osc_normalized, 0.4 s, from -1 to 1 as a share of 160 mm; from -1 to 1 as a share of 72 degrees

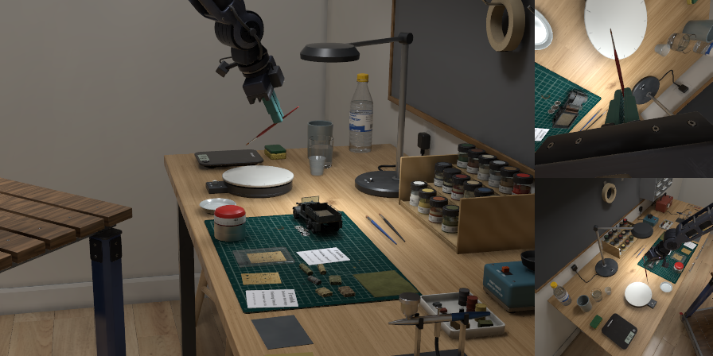R 366 696 947, 14 45 -88, -32 86 39, 4. Camera 1323 -828 1330, -52 81 -28, 84 54 0

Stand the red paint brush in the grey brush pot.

[-0.192, 0.541, 0.109, 0.026, -0.125, 0.119, 0.99]
